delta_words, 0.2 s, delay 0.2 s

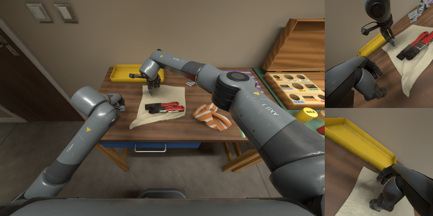R -61 529 560, -1 100 -7, 15 7 99, 58, tips 16 11 124, 27 87 125, 6 83 124, -16 82 121. L -199 473 348, 0 100 0, 0 0 -100, 35, tips 17 -21 124, 26 -72 125, 6 -73 125, -15 -73 121. Base. Head 0 52. Camera 1416, 0 79 61, 100 0 0

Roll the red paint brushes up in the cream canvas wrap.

R left 14 up 27 near 51 tipaway 3 ccw 7 close 1t500499500i500497500m500500500r500500500 L left 28 up 3 near 1 open 1t500500500i500500500m500500500r500500500 B500500500 E501500
